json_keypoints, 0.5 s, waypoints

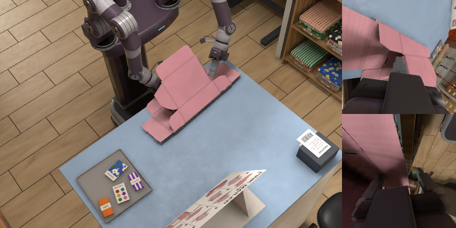R 354 -55 -4, 40 51 -76, -88 -3 -48, 94. L 457 113 85, 23 -61 -76, 25 -72 65, 0. Base. Camera 1338 -719 1584, -46 31 -83, 63 77 -7
{"right": {"points": [305.9, -116.4, 87.0, 404.1, -53.5, 23.3, 304.2, -56.7, -31.6]}, "left": {"points": [429.8, 186.1, 176.7, 459.8, 106.3, 91.7, 454.8, 120.7, 78.8]}, "base": [0.0, 0.0, 0.000]}

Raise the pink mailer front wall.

{"right": {"points": [309.1, -115.3, 81.7, 404.1, -52.8, 13.1, 301.9, -56.1, -36.9]}, "left": {"points": [493.6, 195.8, 197.2, 531.6, 111.2, 120.5, 526.0, 124.0, 106.2]}, "base": [0.1, 0.0, 0.000]}
